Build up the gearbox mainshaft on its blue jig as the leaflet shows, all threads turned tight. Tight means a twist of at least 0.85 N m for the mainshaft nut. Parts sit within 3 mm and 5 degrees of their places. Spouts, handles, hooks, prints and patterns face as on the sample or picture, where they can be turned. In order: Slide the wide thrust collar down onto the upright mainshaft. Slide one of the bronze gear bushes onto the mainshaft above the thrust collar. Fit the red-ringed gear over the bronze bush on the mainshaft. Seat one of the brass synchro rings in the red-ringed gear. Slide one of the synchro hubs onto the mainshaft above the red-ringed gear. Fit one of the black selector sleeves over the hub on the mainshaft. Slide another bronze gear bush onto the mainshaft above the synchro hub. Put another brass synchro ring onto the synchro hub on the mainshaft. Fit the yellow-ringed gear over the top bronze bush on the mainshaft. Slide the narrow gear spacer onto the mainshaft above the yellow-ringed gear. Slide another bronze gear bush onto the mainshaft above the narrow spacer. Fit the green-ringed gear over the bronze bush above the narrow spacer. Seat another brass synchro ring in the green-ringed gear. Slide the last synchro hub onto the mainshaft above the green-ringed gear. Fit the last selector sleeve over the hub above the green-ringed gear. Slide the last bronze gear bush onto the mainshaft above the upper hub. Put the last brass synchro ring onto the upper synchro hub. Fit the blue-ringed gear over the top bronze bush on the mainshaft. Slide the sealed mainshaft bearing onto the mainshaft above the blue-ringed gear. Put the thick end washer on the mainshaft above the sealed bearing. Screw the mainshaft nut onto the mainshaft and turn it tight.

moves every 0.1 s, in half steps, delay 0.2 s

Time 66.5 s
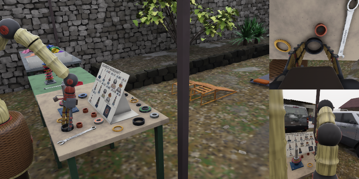C520 R389659543480597487555500417072e332515551

R498408500
R500390502
R498388502
R498386502
R499388504
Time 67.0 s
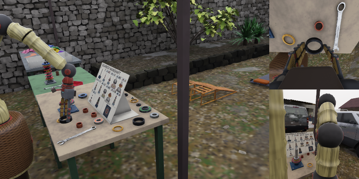C520 R389642543481597487555500417072e322508551

R496390518
R490398537
R483414562
R477434581500500502500
R474454595
